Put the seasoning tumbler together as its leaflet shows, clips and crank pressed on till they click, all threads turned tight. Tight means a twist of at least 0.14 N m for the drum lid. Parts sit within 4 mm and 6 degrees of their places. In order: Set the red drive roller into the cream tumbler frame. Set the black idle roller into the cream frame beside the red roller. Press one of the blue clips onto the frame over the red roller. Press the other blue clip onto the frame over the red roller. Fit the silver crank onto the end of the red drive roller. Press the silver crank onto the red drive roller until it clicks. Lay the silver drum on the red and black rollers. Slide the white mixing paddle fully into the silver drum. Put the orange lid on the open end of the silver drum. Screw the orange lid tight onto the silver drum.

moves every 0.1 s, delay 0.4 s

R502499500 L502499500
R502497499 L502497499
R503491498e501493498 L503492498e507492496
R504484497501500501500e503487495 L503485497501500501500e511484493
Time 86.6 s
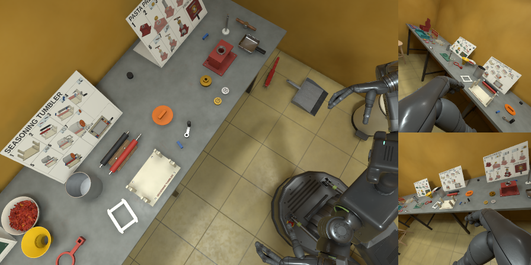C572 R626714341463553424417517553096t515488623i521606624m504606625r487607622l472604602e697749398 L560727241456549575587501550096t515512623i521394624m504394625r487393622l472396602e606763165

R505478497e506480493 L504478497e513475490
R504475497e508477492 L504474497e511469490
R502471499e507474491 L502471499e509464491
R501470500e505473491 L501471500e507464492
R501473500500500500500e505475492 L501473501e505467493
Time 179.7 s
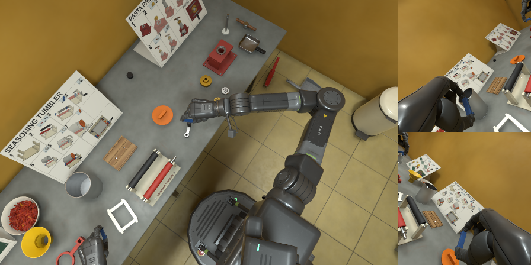C572 R489747345453589500411453500019t515524624i517570625m506545563r490543556l478542551e610719351 L417747239483589543533546417019t516475624i515429625m507455563r490457556l478458551e457711124

L525522528494485496500
Rt504530490i503470489 L531527537493480495500
L535530542492477494500
Rt503529490i504472490 L536532543491475494500
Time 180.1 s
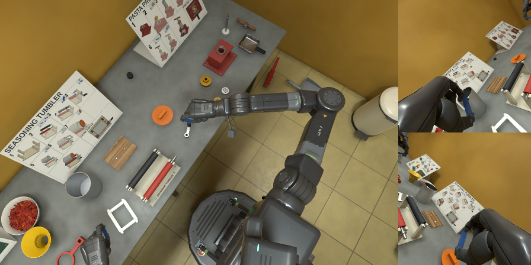C572 R489747345453589500411453500019t515524624i516570625m506545563r490543556l478542551e610719351 L419749241482590541536544418019t516475624i515429625m507455563r490457556l478458551e455712126

L535532541491476494500e480555593
L531532535492480495500e492543584
L525529527494484496500
L517525518495489497500
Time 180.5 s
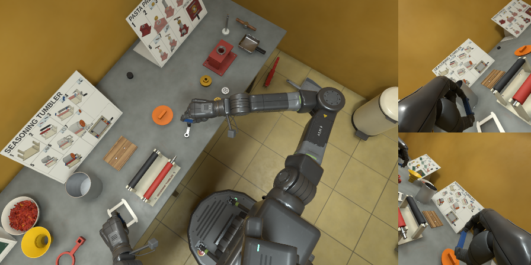C572 R489747345454589500411454500019t515524624i516570625m506545563r490543556l478542551e610719351 L430759253481594528557534426019t516475624i515429625m507455563r490457556l478458551e443728143

L510519510497493498500
Rt502528491i504473491 L504513503
L501508500
L499503499
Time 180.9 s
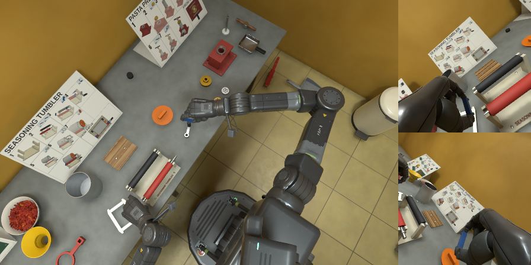C572 R489748345454589500411454500019t515524624i515570625m506545563r490543556l478542551e610719351 L442772268482597514578523442019t516475624i515429625m507455563r490457556l478458551e438746174

Rt502527491i504474491
Rt502526492
hold
hold
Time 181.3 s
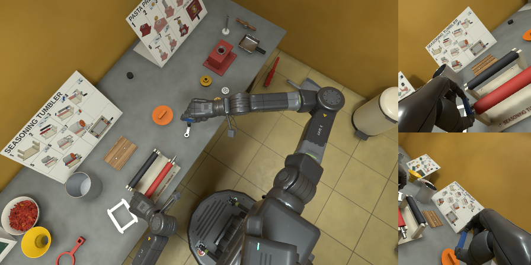C572 R489748345454589500411454500019t515524624i514570625m506545563r490543556l478542551e610719351 L444777270483598511582520447019t516475624i515429625m507455563r490457556l478458551e440751180

L500500499
L501501498
L501503498
L501504498
L499504499
L498502500
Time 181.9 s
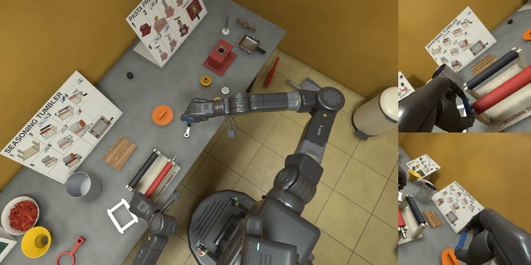C572 R489748345453589500411453500019t515523624i514570625m506545563r490543556l478542551e610719351 L444778270483598511582520446019t516475624i515429625m507455563r490457556l478458551e440751180

L496501501498499498500
L496500502496499495500
L497500502494500492500t504470489i504528491
L497501502494500490500
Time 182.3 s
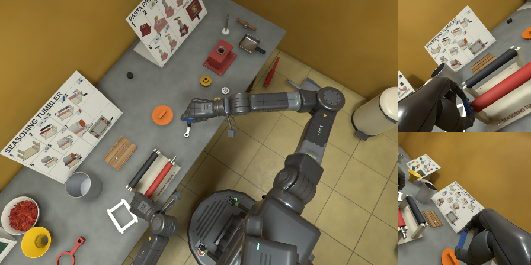C572 R489748345453589500411453500019t515523624i514570625m506545563r490543556l478542551e610719351 L445780270483598511582520446019t516475624i515429625m507455563r490457556l478458551e440752180

L497501501494500491500
Rt501526492 L498502500495500493500
L499502499497500496500
L500502499499500498500
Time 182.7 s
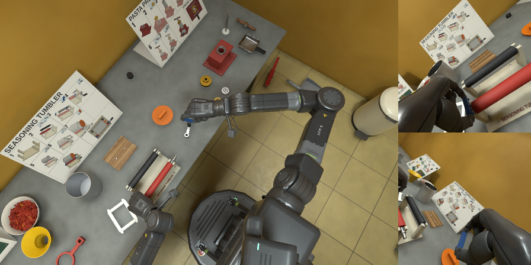C572 R489748345453589500411453500019t515523624i514570625m506545563r490543556l478542551e610719351 L444780271489599506583513446018t516475624i516429625m507455563r490457556l478458551e440751182

Lt503473490i502530490
hold
hold
Lt505463484i505539484
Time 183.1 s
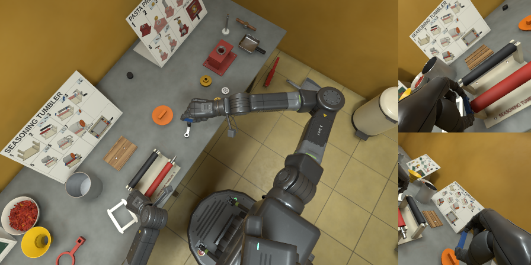C572 R489748345453589500411453500019t515523624i514570625m506545563r490543556l478542551e610719351 L443781271499600500584501446018t516474624i517428625m507455563r490457556l478458551e439750184

Lt506456478i507545478
L500501498t506454476i508547476
hold
L500502499i509549475
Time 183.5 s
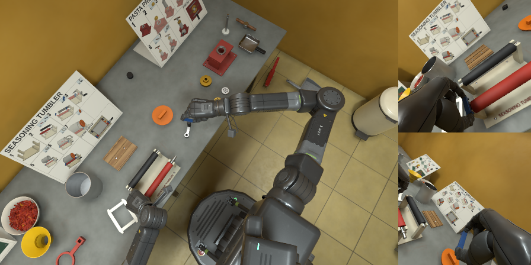C572 R489748345453589500411453500019t515523624i514570625m506545563r490543556l478542551e610719351 L443781271499600500584500446018t516474623i516428625m507455563r490457556l478458551e439750184

L500504499t505458478e499498499
L500507499
L499510499
L499513499t505460479i511552474
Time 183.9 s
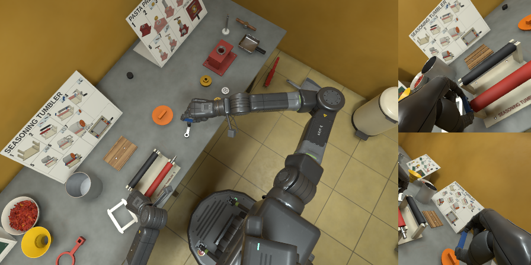C572 R489748345453589500411453500019t515523624i514570625m506545563r490543556l478542551e610719351 L443781271499600500584500446016t517471623i514425625m507455563r490457556l478458551e439750183

L499514499
L499513499
Lt504462479i508543478
hold
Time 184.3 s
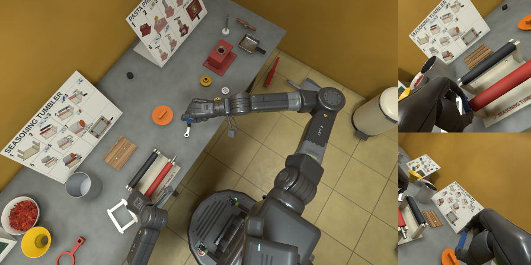C572 R489747345453588500412453500019t515523624i514570625m506545563r490543556l478542551e610719351 L444782271499600500584501446015t517470622i514424625m507455563r490457556l478458551e439750183

hold
hold
hold
hold
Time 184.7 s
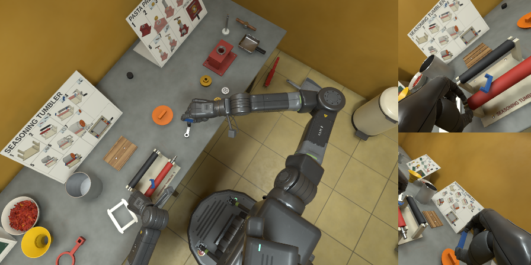C572 R489747345453588500412453500019t515523624i514570625m506545563r490543556l478542551e610719351 L444784271499600500584501445010t517468622i515432623m507455563r490457556l478458551e440751183

hold
hold
hold
L498504500
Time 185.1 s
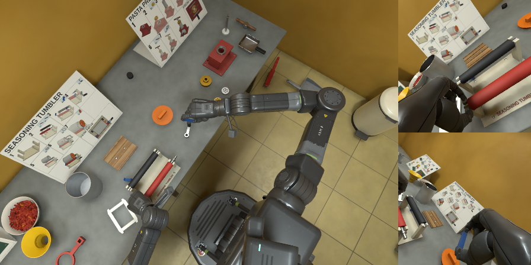C572 R489747345453588500412453500019t515523624i514570625m506545563r490543556l478542551e610719351 L444784271499600500584501446010t517468622i516432623m507455563r490457556l478458551e440751183

L498502500
L498500500
L498499500
Rt501526492 L498499500
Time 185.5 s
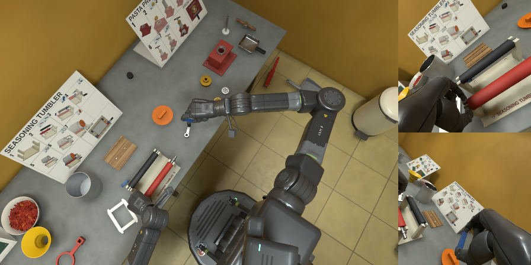C572 R489747345453588500412453500019t515523624i514570625m506545563r490543556l478542551e610719351 L444784271499600500584501446010t517468622i516432623m507455563r490457556l478458551e440751183

hold
L498499500
hold
hold
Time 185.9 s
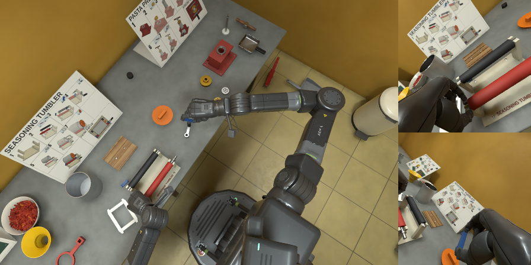C572 R489748345453588500412453500019t515523624i514570625m506545563r490543556l478542551e610719351 L444784271499600499584500446010t517468622i516432623m507455563r490457556l478458551e440750183

Lt501479492i503524492
Lt500499500i500501500
Lt500501500i500499500
Li501498500
Lt500500499i500498500
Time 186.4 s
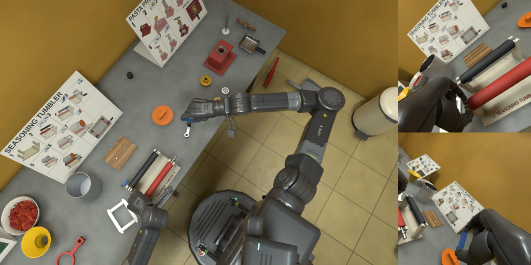C572 R489748345453588500412453500019t513523624i514570625m506545563r490543556l478542551e610719351 L444784271499600499584500446010t517468622i516432623m507455563r490457556l478458551e440750183

Lt500501499i500497500
Lt499512501i500491501m500501504r500502504l501502502
Lt498515501i500491501m500501506r500501504l500501503
Lt499511501i500494501m500500506r500502507l501502505
Lt499503501i500499501m500500506l500501504
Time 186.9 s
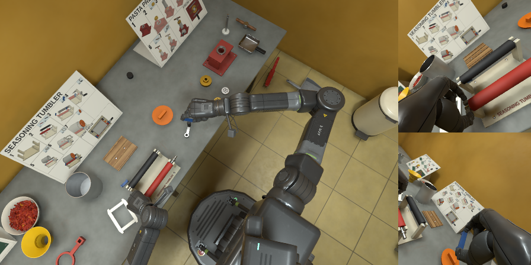C572 R489748345453589500411453500019t513523624i514570625m506545563r490543556l478542551e610719351 L444783271499600500584500446015t517472623i516430624m507455563r490457556l478458551e440750183

Lm500501505r499500503
Lm500501504r500500502l500500502
Lr500500502
Ll501500502
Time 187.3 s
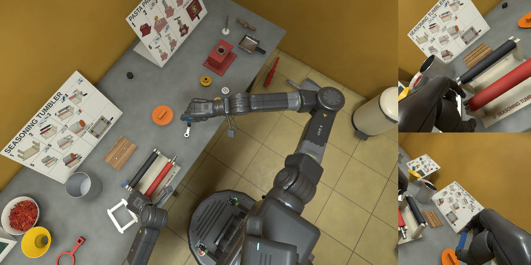C572 R489748345453589500411453500019t513523624i514570625m506545563r490543556l478542551e610719351 L443784271499600500584500446030t516484624i515422625m507456568r490458559l478459554e439750183

L500499499r500500502
L500497499
L500492499
L500483500
L500479500
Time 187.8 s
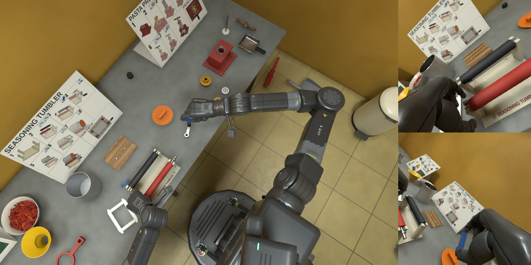C572 R489748345453589500411453500019t513523624i514570625m506545563r490543556l478542551e610719351 L443784271499600500584500446031t515485624i515422626m507457574r490459565l478460558e439750183

L500479499l500501500
Rt503526492i504475492 L500485499
hold
hold
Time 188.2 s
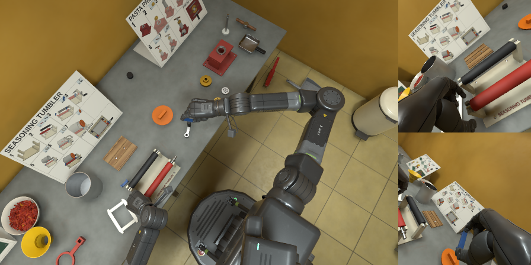C572 R489748345453589500411453500019t513523624i514570625m506545563r490543556l478542551e610719351 L444781271499600500584500446031t515485624i515422626m507457574r490459566l479460559e439749183

hold
R497502494499502499500 L498495500500503500500t500502500i500498500
R494507487498505498500 L497491501500507500500
R488513478497509496500 L493486503500514500500
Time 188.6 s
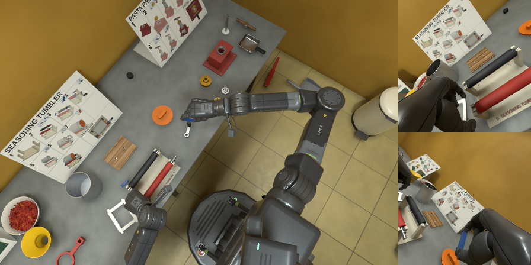C572 R489748345453589500411453500019t514524624i514570625m506545563r490543556l478542551e610719351 L444775271499600500584500446031t515485624i515422626m507457574r490459566l479461559e438747185

R484519471496513494500 L490485505500520499500
R478525462494517493500 L486485508501526499500
R474530455493520492500 L483487511501530499500e492482485
R473532452493522491500 L481492512501531499500e494483488
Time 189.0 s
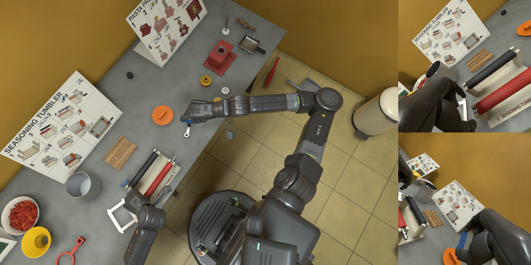C572 R488749343455589500411455503019t514524624i514570625m506545563r490543556l478542551e609721351 L443773271499600499582501442032t515486624i515420626m507457574r490459566l479461559e437746185

R474531453493522490500 L479495513501532500500
R477530458494520491500 L480498513501532500500
R482529466495516493500 L480499513501532500500
R488525476497511495500 L480499514501532500500
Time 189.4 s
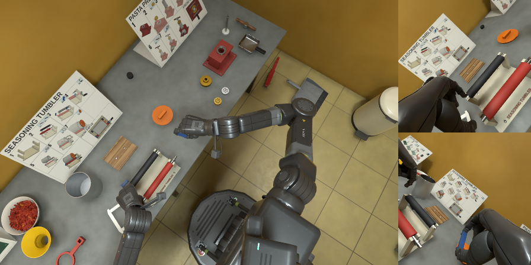C572 R481759330463593501410464524019t514524624i514570625m506545563r490543556l478542551e592745349 L439768274500600499559500419033t515486624i515420626m507457574r490459566l479461559e435741180

R493521485498507497500 L481499514501532500500
R497515493 L481500514501533500500
R500509497 L482501514501533500500
R501504500500500500500 L483509513500532500500
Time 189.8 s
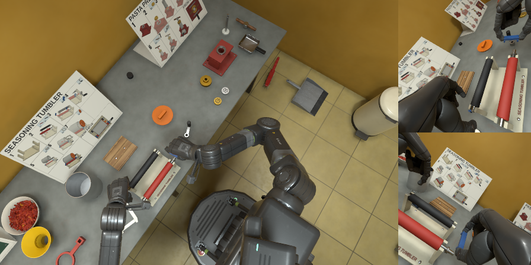C572 R473771313474597501417477550019t514524624i514570625m506545563r490543556l478542551e567765338 L430768279500600499521499402033t515486624i515420626m507457574r490459566l479461559e433736179

L485519512500530501500
R501499500 L487529509500526501500
L490533506501522500500
L494529503501515500500
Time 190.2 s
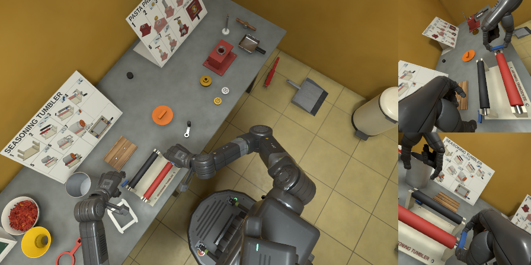C572 R471778309477597501419480556019t514524624i514570625m506545563r490543556l478542551e563769332 L422768285500600500478500403033t515486624i515420626m507457574r490459566l479461559e432734188

L497522502500510501500
L499511500500505501500
L500504499
hold
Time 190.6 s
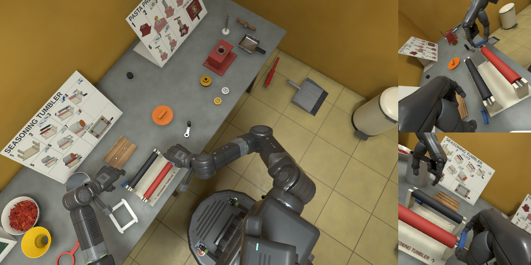C572 R471778309477597501419480556019t514524624i514570625m506545563r490543556l478542551e564769332 L417778289501600500445500416033t515486624i515420626m507457574r490459566l479461559e434736201

Rt504526492
hold
hold
L501499500
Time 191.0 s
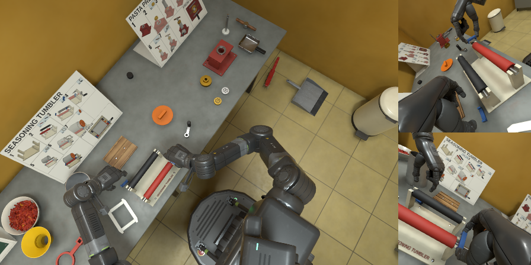C572 R471778309477597501419480556019t514524624i514570625m506545563r490543556l478542551e564769332 L416784289500600500437500422033t515486624i515420626m507457574r490459566l479461559e436737206

R502499500 L502498500
hold
hold
hold
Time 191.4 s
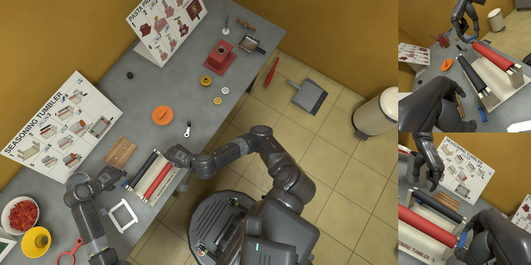C572 R471778309477597501419480556019t515523624i514570625m506545563r490543556l478542551e564769332 L416784289500600500438500422033t515486624i515420626m507457574r490459566l479461559e436737206

R500500499
R500502499
R500504499
R500505499
R499504500
